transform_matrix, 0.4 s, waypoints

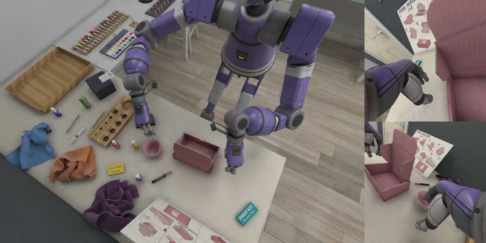R 501 -220 882, -7 22 -97, 86 50 5, 60, tips 15 9 124, 24 84 126, 6 85 125, -10 40 66. L 480 158 871, -4 -2 -100, -81 -58 5, 36, tips 15 -21 125, 24 -72 125, 6 -73 126, -10 -40 66. Base. Camera 789 129 1700, -41 -26 -88, -51 86 -2
right matrix: -0.498 0.864 -0.074 0.501 0.837 0.501 0.219 -0.220 0.227 0.047 -0.973 0.882; gripper: 0.060; thumb: 0.015 0.009 0.124; index: 0.024 0.084 0.126; middle: 0.006 0.085 0.125; ring: -0.010 0.040 0.066
left matrix: 0.581 -0.813 -0.044 0.480 -0.814 -0.580 -0.021 0.158 -0.009 0.048 -0.999 0.871; gripper: 0.036; thumb: 0.015 -0.021 0.125; index: 0.024 -0.072 0.125; middle: 0.006 -0.073 0.126; ring: -0.010 -0.040 0.066
base: 0.000 0.000 0.000

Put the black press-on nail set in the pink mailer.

right matrix: -0.586 0.809 -0.049 0.482 0.801 0.588 0.112 -0.254 0.119 0.027 -0.992 0.868; gripper: 0.067; thumb: 0.015 0.005 0.124; index: 0.024 0.087 0.126; middle: 0.006 0.087 0.125
left matrix: 0.784 -0.621 -0.028 0.542 -0.621 -0.784 -0.014 0.230 -0.013 0.028 -1.000 0.862; gripper: 0.047; thumb: 0.015 -0.014 0.125; index: 0.024 -0.079 0.125; middle: 0.006 -0.079 0.126
